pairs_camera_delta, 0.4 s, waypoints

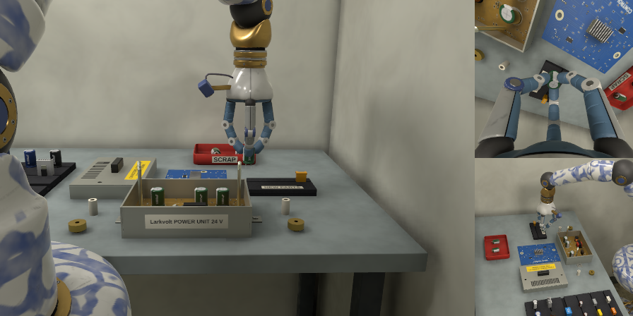R 21 -20 771, -1 96 27, -2 -27 96, 16, tips 0 -15 146, 13 7 146, -15 9 146. Base. Camera 274, 2 -96 -26

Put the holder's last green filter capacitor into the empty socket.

position x=-65 y=-2 z=-64 rotation rx=-0.4 ry=+0.5 rz=+0.3 grip=-1 thumb thumb_x=+0 thumb_y=+24 thumb_z=-15 index index_x=-30 index_y=-16 index_z=-23 middle middle_x=+31 middle_y=-18 middle_z=-24 | base forward=+0 left=+0 turn_left=+0.0
